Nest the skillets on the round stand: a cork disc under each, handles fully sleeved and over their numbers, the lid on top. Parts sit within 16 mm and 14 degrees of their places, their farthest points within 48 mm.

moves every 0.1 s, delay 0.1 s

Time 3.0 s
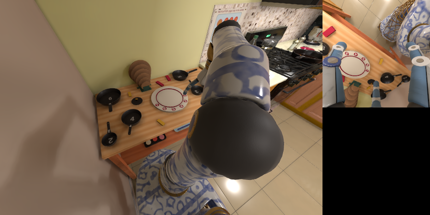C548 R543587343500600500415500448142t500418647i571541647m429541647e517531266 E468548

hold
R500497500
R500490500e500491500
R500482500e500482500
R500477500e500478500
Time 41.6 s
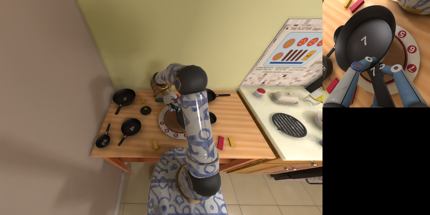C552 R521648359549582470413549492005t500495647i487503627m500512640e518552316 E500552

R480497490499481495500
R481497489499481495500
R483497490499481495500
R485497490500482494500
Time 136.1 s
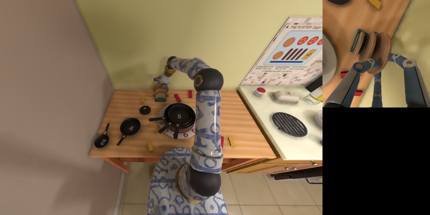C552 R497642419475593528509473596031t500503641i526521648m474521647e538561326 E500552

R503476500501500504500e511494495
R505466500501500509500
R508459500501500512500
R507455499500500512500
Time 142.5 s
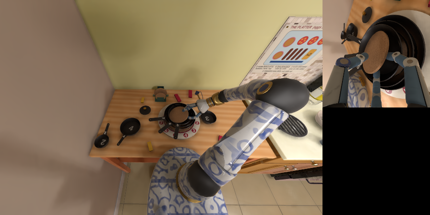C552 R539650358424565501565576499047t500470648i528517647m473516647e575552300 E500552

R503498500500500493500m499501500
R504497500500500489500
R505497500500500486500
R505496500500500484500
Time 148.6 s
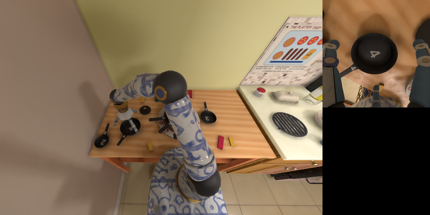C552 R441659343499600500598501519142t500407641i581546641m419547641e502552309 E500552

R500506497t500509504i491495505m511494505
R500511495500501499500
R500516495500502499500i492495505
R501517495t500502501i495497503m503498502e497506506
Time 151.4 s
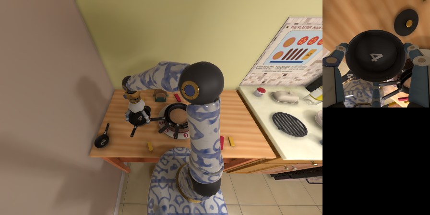C552 R464639345500600500593500537133t500423648i566537647m438535647e518540299 E500552

R549493509500491500500e523492488
R551496510499491499500
R551497510499492499500i458474501m541475499
R550498510500492499500
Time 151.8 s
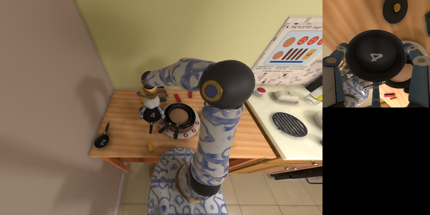C552 R485637349500600500587500549133t500423648i565537647m437535647e528536292 E500552

R551498509500491499500
R551499510500491500500
R550501510500492500500
R549506509500492499500
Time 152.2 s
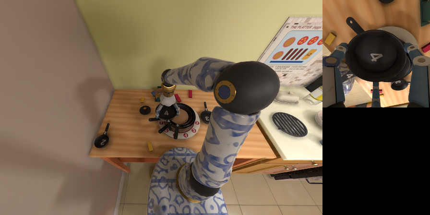C552 R507638353499600500580500560133t500423648i566536647m438535647e534534288 E500552

R546510509500492499500
R539509508500493499500t500533504m540474499
R529507506500495499500
R516503502500497499500
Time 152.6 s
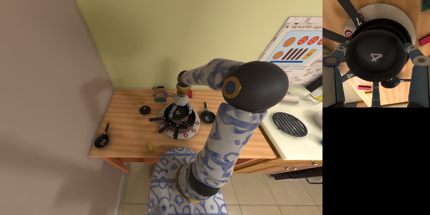C552 R526643357500600500573500569133t500423648i566536647m437535647e539535289 E500552

R506499500
R501497500i459474501
hold
R500498500
hold
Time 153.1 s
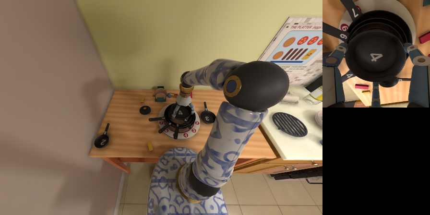C552 R529644358501600500572499570133t500422647i566536647m437534647e541535290 E500552

hold
R500503500
R501509501499500501500i460473500m540473498
R502513501
R502514501
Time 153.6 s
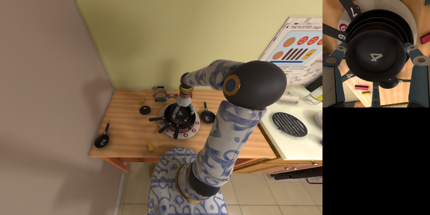C552 R529646358500600500572500570133t500422647i566536647m437534647e541536292 E500552

R501510500500499500500
R500505499
R500501499
hold
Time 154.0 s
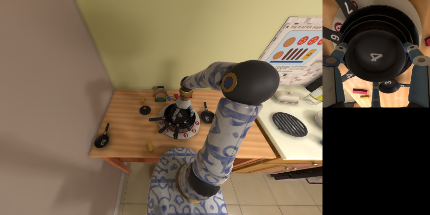C552 R529652358500600499571500570133t500422647i566536647m437534647e542538296 E500552

hold
R500501500t500524504i470480503m530480501
R500500500t500508502i490493503m510493502
Rt500499500i501500500m500500501
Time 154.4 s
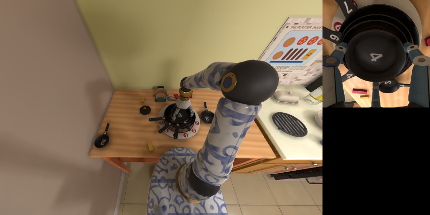C552 R529652358501600500571500570134t500422647i566536647m437534647e542538296 E500552

Rt500499500i501501500m499501500
Rt500499500i501501500m499501500
Rt500499500i501501500m499501500
Rt500497500i503502500m497502500
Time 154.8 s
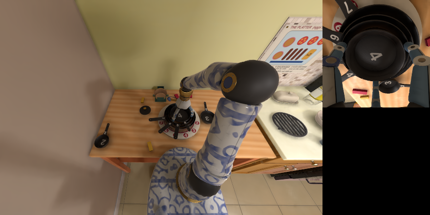C552 R529652358500600500571500570139t500419647i568537647m435536647e542538296 E500552

hold
Rt500499501
Ri500500501
Rt500501500
R500499500t500501500
hold
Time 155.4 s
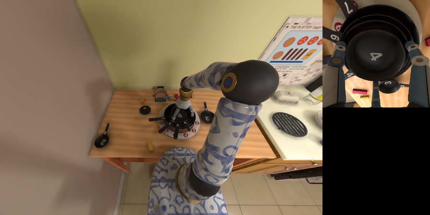C552 R529652358500600499571501570142t500417647i571539647m432537647e542538296 E500552

R500499500
R500499500
R500498500
Ri500501499m498502500
R500498500t500501500m498503500
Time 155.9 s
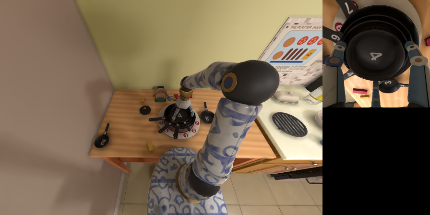C552 R529651358500600499571501570142t500417647i571539648m432537647e542537296 E500552

R500497500i500502499
R500492500m499501500
R500486499t500500499
R500483499
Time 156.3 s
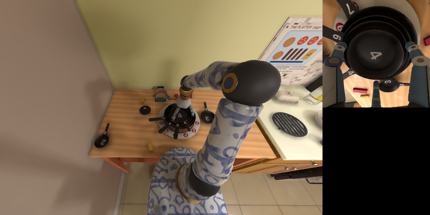C552 R529649358500600500571500570142t500418647i570540647m430540647e542537294 E500552

R500484500
R501491500
R501497500
hold
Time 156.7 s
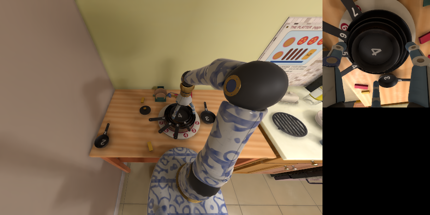C552 R529643358500600500571500570142t500418646i570540647m429540647e541535291 E500552

hold
Rt500503500i498499500m501500499
Rt500511503i489494503m510495503
Rt500526507i482490505m518490505
Rt500526506i482490505m518490505
Rt500526504i482490503m518490503
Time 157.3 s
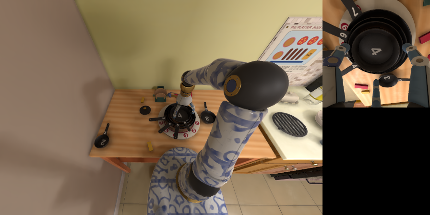C552 R529643358500600499571501570126t500430650i561535649m437536649e541535291 E500552

Rt500527501i482490502m518490502
Rt500526499i482490500m518490500
Rt500522497i485491499m516491499
Rt500516495i489494498m511493498
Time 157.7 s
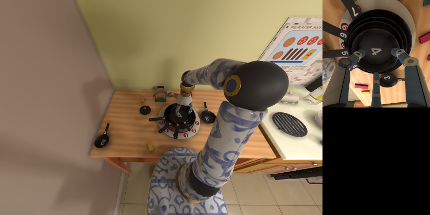C552 R529643358500600499571501570069t500465654i540523653m459524653e541535291 E500552

Rt500513494i492495497m508495497
Ri494496497m506496497
Ri495497497m506497497
R499500502i495497497m505497497
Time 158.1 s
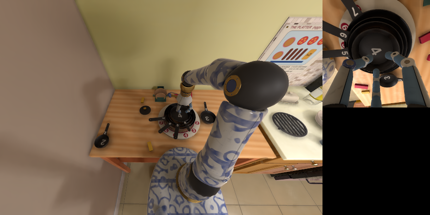C552 R529643358500600499571501570038t500483647i528516649m472516649e541535291 E500552

R495499508502497501500e505502505
R491499517503493502500i498499499
R485499528504489504500
R479500537506486505500
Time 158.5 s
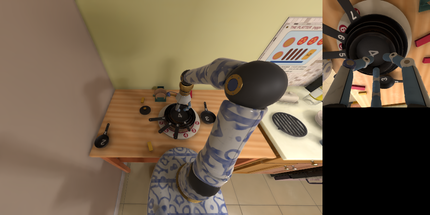C552 R527643362498600502567500574030t500484647i523513647m477513647e543536293 E500552

R477500541507484504500
R478499542507484504500
R477499542508484504500
R477499541509484504500
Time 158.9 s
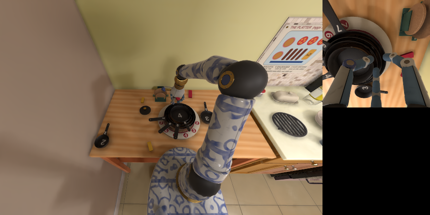C552 R518643379491599509549497587030t500485647i523513647m477513647e545542305 E500552

R477499542509484504500
R477499543509484504500
R477499542510484503500
R478499540510485502500
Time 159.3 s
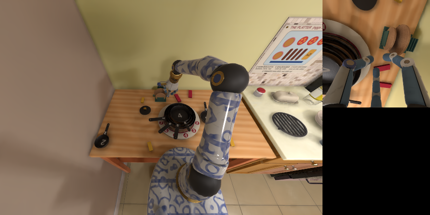C552 R507643397482597517527488595030t500485647i523513647m477513647e546551316 E500552

R482499533509488502500
R486499526507491501500
R492499514504494501500
R497500505
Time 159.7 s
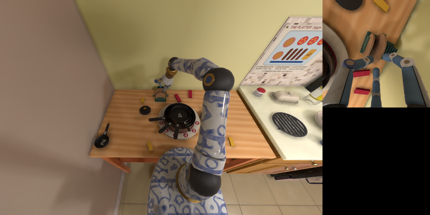C552 R499642412476594524510478597030t500485646i523513647m477513647e544559324 E500552

hold
R500500500501500500500
R500500500
hold
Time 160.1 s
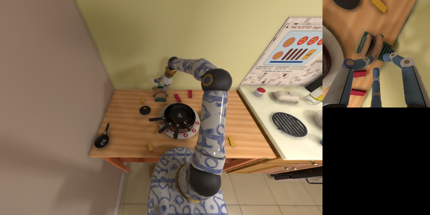C552 R498643414475593525508476597030t500485646i523513647m477513647e544560325 E500552

hold
R500504502e503504503
R500508505e502507505
R499512505501501500500e499507505
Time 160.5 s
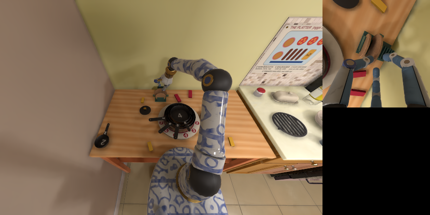C552 R498644414475593525508476597030t500485646i523513647m477513647e545561326 E500552

R497514502
R497512499
R498508497
R499504495
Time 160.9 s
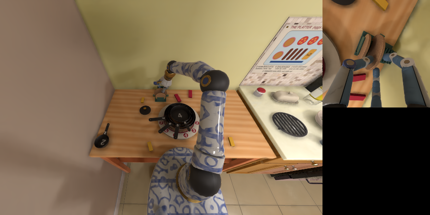C552 R497649415475593526508475596030t500485646i523513647m477513647e544563327 E500552

R500501495
hold
hold
hold
Rt500520492
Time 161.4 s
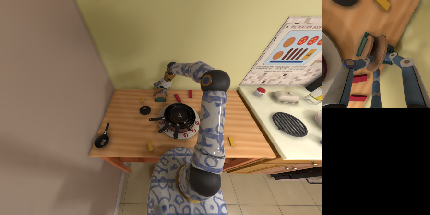C552 R497650414475593526508475596030t500485647i523513647m477513647e544562327 E500552

hold
Rt500517492
Rt500519489i500497499
Rt500519489i500494499m501494500
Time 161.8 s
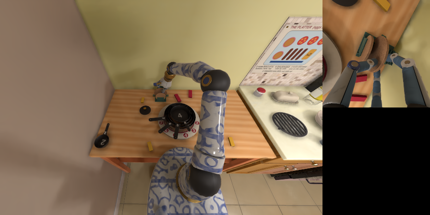C552 R497650413475593526508475596024t500496643i523516647m477516647e544562327 E500552

Rt500518489i500491499m501491500
R500499501500500500500i500487498m501488499
Ri499484497m501485497
Ri498483496m502483495
hold
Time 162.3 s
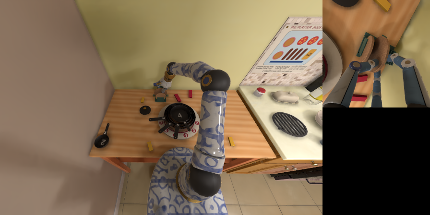C552 R497650413475593526508475597023t500498643i523516647m477516647e544562327 E500552

hold
R500495500i499495499m501496499
R501488500500500501500i499493499m501494499
R503475500500500506500i499490498m501492498
R506463500500500512500i499486497m502487497
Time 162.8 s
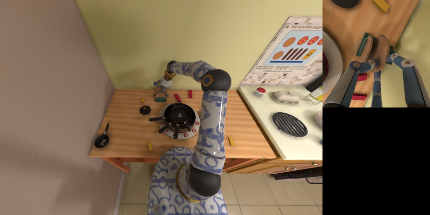C552 R497646413474593526509476597023t500500643i523518647m477517647e545562326 E500552

R508455499500500515500i498483496m502484496
R509454498500500516500i496483495m504483496
R511467492497504514500
R513485485493508512500
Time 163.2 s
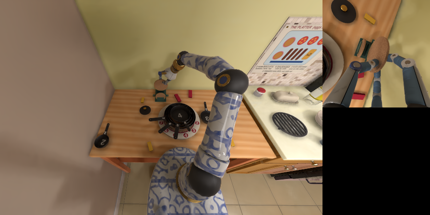C552 R500627413455585527515478596022t500499643i523517647m477517647e554558321 E500552

R514497481490511510500
R515502479488512509500
R516504478488513508500e516495487
R516504478487513508500
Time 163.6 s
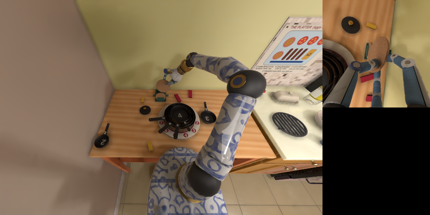C552 R506626404447582522534496594022t500499643i523516647m477516647e562555315 E500552

R516503478487512508500
R516504478487512507500
R516504478487512507500
R515504478487512507500
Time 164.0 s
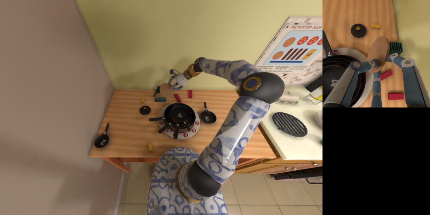C552 R513628394442579518551518584022t500499643i523516647m477516647e567553308 E500552

R515504478487512507500
R515504478486512506500
R516504478486511506500
R516504478486511506500
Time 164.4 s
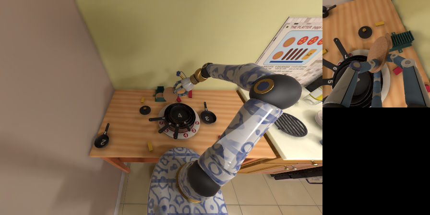C552 R520629385437576514562539568022t500499643i523516647m477516647e571550302 E500552

R516504478485511506500
R515504478485511506500
R514504479486511506500
R515504478485511505500
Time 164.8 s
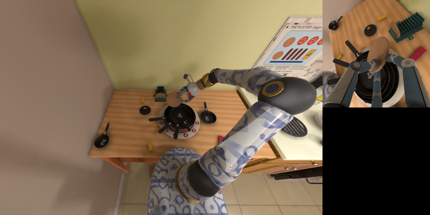C552 R526631375432573509567558546022t500499643i523516647m477516647e573548297 E500552

R515504478485510505500e507499491
R515504478485510505500
R515504478485510505500
R514504479485510504500
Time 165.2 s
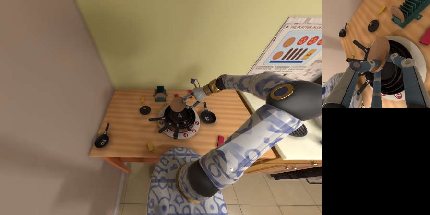C552 R533633365427569505568570521022t500499643i523516647m477516647e575548292 E500552

R512503481487508504500
R509502486490506503500
R505501493494503501500
hold
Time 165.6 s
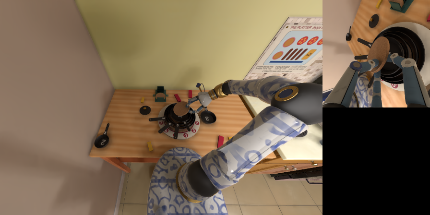C552 R537634358424565502565576500022t500499643i523516647m477516647e576547289 E500552

R500500500
R500500499500500500500
hold
R500500500
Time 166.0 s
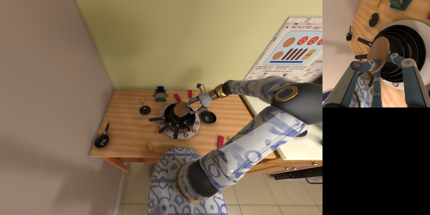C552 R538634357424565501565576499022t500499643i523516647m477516647e576547289 E500552

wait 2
R500509500
R499519500
R499525501500500501500
R499526500
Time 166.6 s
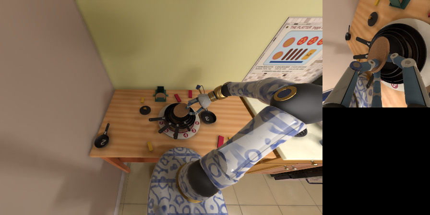C552 R537638358424565501565576499022t500499643i523516647m477516647e578549291 E500552

R499522500
R498515500
R499507500
hold
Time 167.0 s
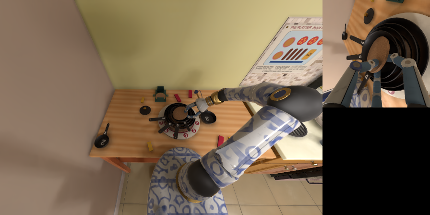C552 R537648358424565501565576499022t500499643i523516647m477516647e582554295 E500552

Ri500495500m500496499
Ri500493499m501494499
Rt500499499i502496499m498496499
Rt500491499i503495499m497496499
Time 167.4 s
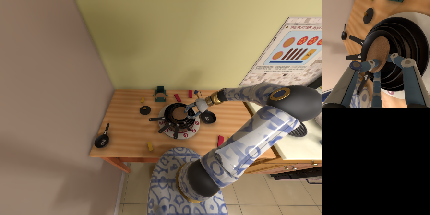C552 R537648358424565501565576499023t500499643i523517647m477516647e582554295 E500552

Rt500491499i504495499m496496499
Rt500491498i505497499m495498500
Rt500490498i504502500m495503501
Rt500486501i500504501m497507502
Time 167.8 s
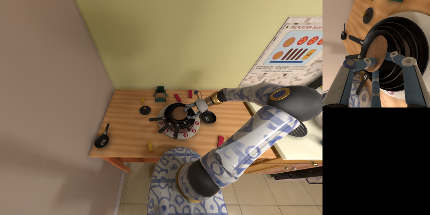C552 R537648358424565501565576499030t500489642i527512646m474512646e582554295 E500552

R500500500t500487504i498504501m501510502
Rt500493505i496503501m504513502
Rt500498503i494504500m506513501
Rt500501501i492505499m507512499
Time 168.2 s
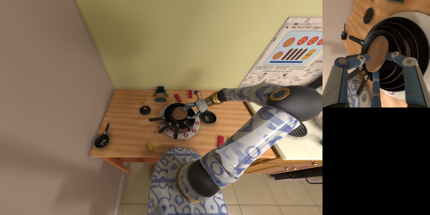C552 R537648358424565501565576499043t500474645i527516647m473515648e582554295 E500552

Ri493505499m508510497
Rm508509496
Ri500503500m506507497
Ri504502501m502505499
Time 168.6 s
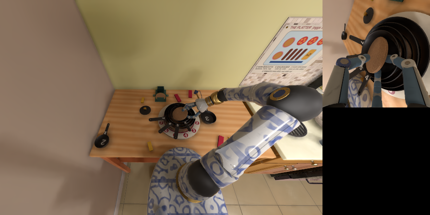C551 R537648358424565501565576499037t500475646i520518646m478518646e581553295 E500552

R502502501500500497500
R503501501500500494500
R504499501501500490500i504500500m494498503e487489495
R506497500501500486500i506499500m491496503e481484494
